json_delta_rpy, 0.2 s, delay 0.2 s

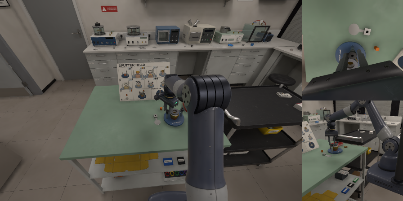R 580 74 95, 0 0 -100, 74 67 0, 31. Base. Head 3 40. Camera 26 157 649, 76 3 -65, 4 -100 0

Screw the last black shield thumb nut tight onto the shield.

{"arm": {"position": {"x": 0.8, "y": 0.4, "z": -0.7}, "rotation": {"roll": 0.0, "pitch": 0.1, "yaw": 0.5}, "grip": 0.18}}
